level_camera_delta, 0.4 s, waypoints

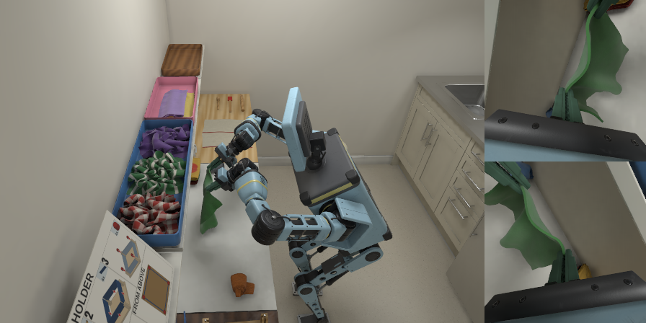R -133 1062 1291, -77 58 -26, -64 -72 27, 3. L -125 1064 1148, -78 63 7, 63 76 15, 3. Base. Camera 1348, 1 62 78, 100 -2 0

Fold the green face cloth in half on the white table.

R475518498502504511501 L474519499497499512502 B500500500
